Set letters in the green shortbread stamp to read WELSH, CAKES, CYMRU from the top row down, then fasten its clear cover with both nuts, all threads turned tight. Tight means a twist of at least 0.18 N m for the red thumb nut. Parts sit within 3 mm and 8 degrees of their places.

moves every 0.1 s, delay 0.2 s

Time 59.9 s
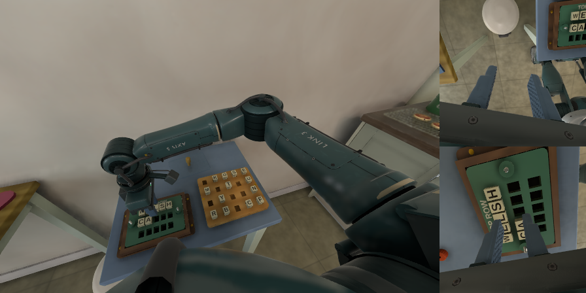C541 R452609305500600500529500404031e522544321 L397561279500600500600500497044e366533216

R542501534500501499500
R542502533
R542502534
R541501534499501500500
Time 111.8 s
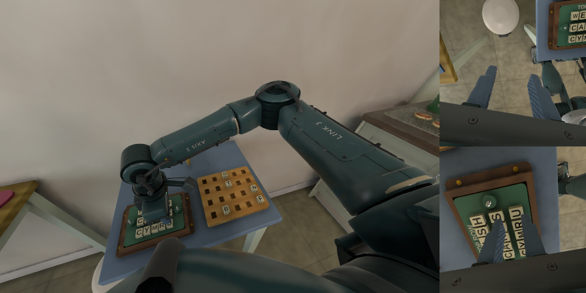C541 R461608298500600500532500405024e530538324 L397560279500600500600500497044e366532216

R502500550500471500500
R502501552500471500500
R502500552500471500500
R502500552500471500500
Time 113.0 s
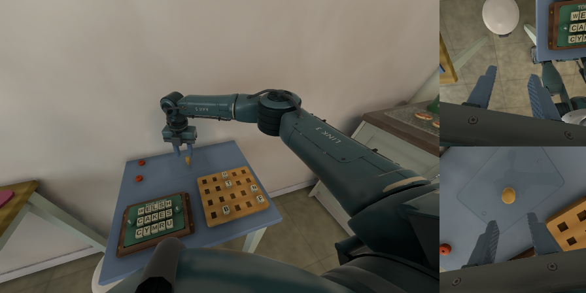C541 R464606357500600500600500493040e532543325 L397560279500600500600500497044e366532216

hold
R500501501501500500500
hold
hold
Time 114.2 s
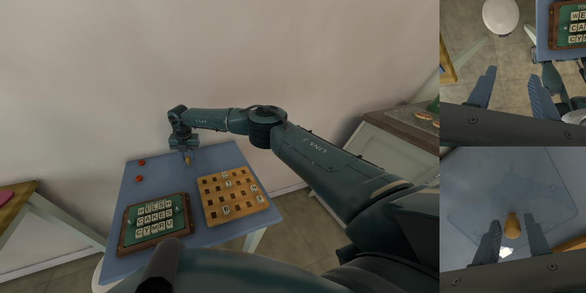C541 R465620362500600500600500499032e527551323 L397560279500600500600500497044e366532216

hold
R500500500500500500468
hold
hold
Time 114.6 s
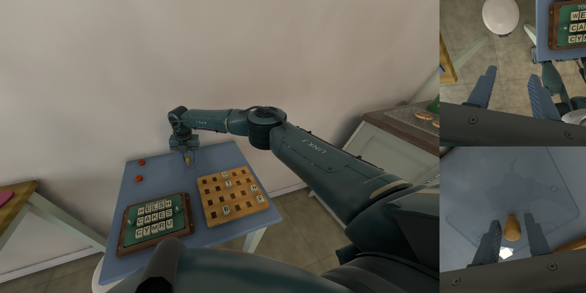C541 R465621362500600500600500499032e527552323 L397560279500600500600500497044e366532216

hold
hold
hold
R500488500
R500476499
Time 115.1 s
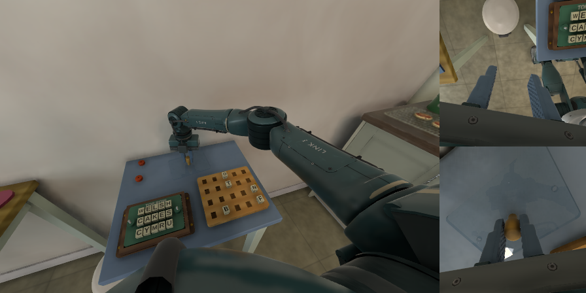C541 R465621362500600500600500499020e527552323 L397560279500600500600500497044e366532216

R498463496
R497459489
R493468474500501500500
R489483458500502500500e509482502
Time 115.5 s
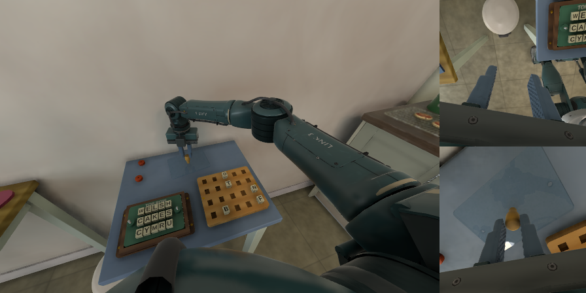C541 R464609361500600500600500499021e529547324 L397560279500600500600500497044e366532216

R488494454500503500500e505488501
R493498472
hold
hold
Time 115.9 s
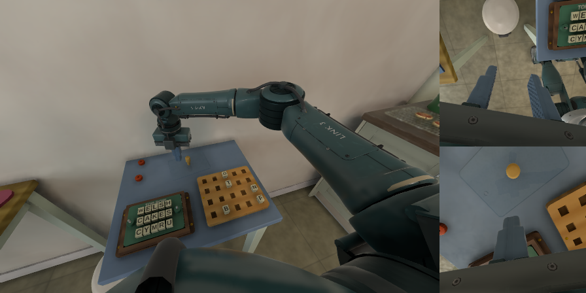C541 R460602345500600501600500496000e532539325 L397559279500600500600500497044e366532217

R503503510500499500540
R506506521
R509510532500499500500
R510512535499498500500
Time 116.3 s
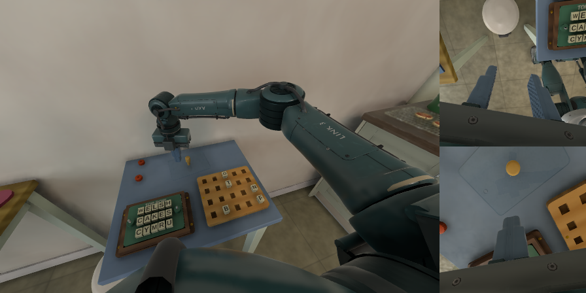C541 R461603347500600501600500496003e532539325 L397559279500600500600500497044e366532217

R508515529
R506516520500499500500
R503511510
hold
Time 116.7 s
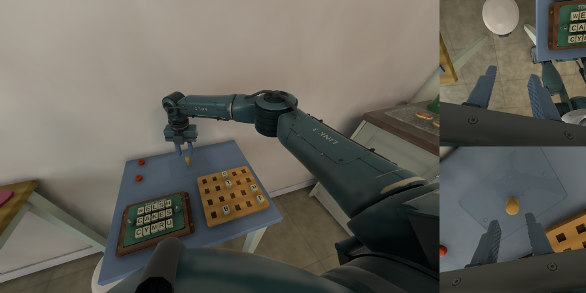C541 R465608360500600500600500498039e530543324 L397559279500600500600500497044e366532216

hold
hold
R500506501
R499514501
R499520500
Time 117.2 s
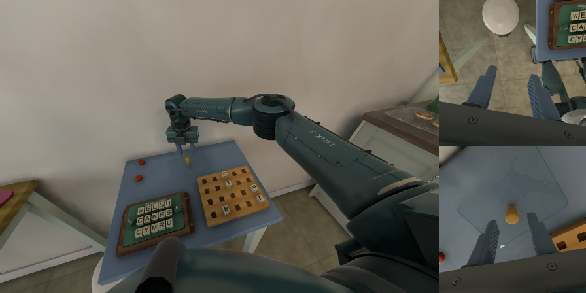C541 R465610362500600500600500499040e530545324 L397559279500600500600500497044e366532216

R500521499500500500492
R500517499
R500510500
R500504501
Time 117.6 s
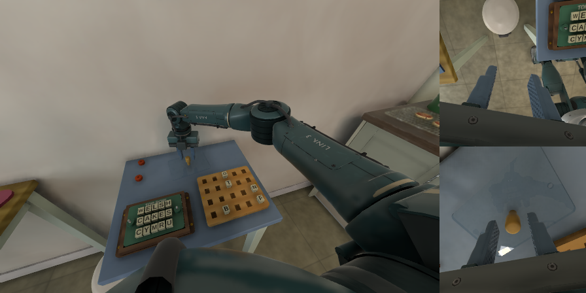C541 R465617362500600500600500498040e528549324 L397559279500600500600500497044e366532216

R500501500
hold
R500500500500500500468
hold
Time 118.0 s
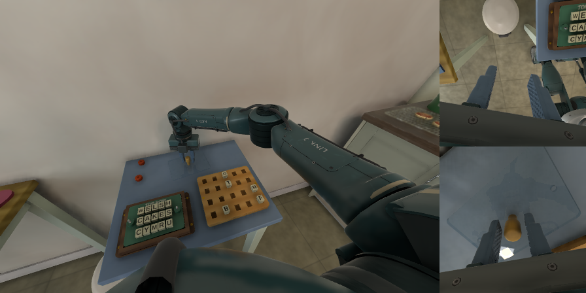C541 R465620362500600500600500499032e528551323 L397559279500600500600500497044e366532216

hold
hold
hold
hold
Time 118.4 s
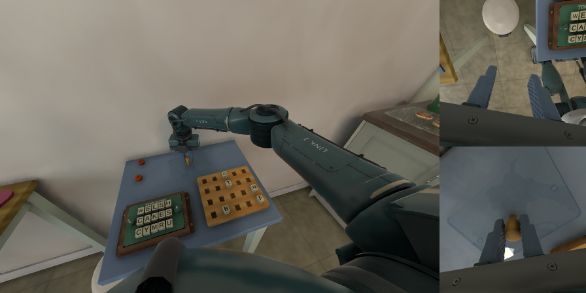C541 R465620362500600500600500499020e528551323 L397559279500600500600500497044e366532216

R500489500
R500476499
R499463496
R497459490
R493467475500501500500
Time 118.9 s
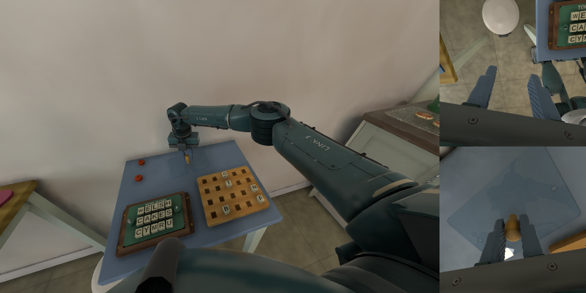C541 R465615362500600500600500499020e529548324 L397559279500600500600500497044e366532216

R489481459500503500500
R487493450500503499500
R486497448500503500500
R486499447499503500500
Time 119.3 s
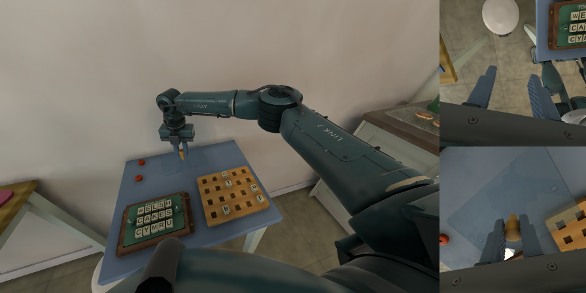C541 R462602352500600501600500497020e532540325 L397559279500600500600500497044e366532216

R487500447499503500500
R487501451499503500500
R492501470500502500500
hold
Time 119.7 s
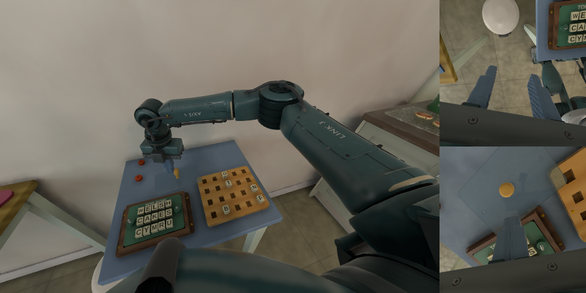C541 R456602329500600500600500492000e531538324 L397559279500600500600500497044e366532216

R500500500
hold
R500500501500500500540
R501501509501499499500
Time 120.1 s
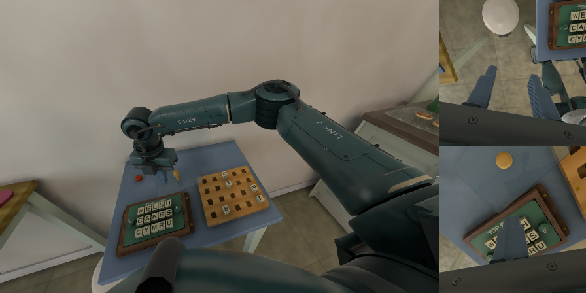C541 R454602322500600501600500490000e529538324 L397559279500600500600500497044e366532216

R503503520501498497500
R504505531502497495500
R504507537503496493500
R504511532502497494500
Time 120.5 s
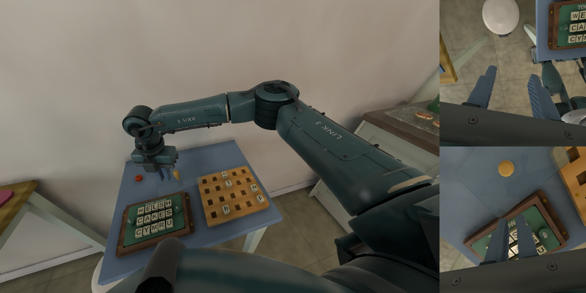C541 R455602326502600502600498492017e528538324 L397559279500600500600500497044e366532217

R504516522501498497500
R503513512501499499500
hold
hold
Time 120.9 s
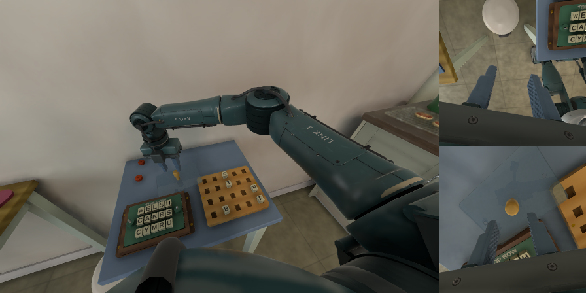C541 R457607338509599504599491496040e524541322 L397559279500600500600500497044e366532216

hold
R501508501
R502517502
R502523501
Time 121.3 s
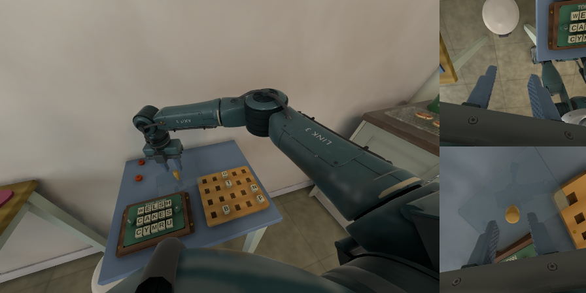C541 R457608340509599505599491496040e524541322 L397559279500600500600500497044e366532216

R502523500500500500492
R502519500
R501512501
hold
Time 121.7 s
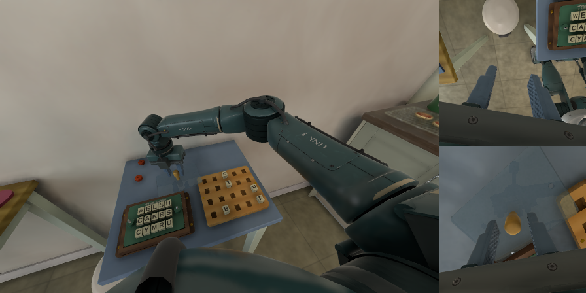C541 R457617340510599505599491496037e524546322 L397559279500600500600500497044e366532216

R500502500
hold
R500500500500500500468
R500500500
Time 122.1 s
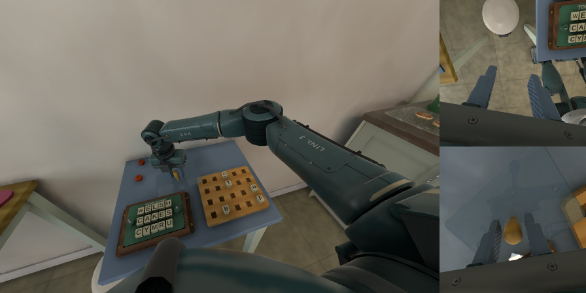C541 R458620340509599505599491496032e524548322 L397559279500600500600500497044e366532216

hold
hold
hold
hold
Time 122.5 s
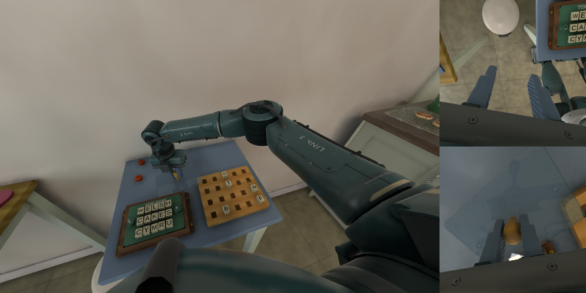C541 R458620340509599505599491496020e524548322 L397559279500600500600500497044e366532216

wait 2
R500489500
R500478499
R499469498
R499468494
R496473484501502501500
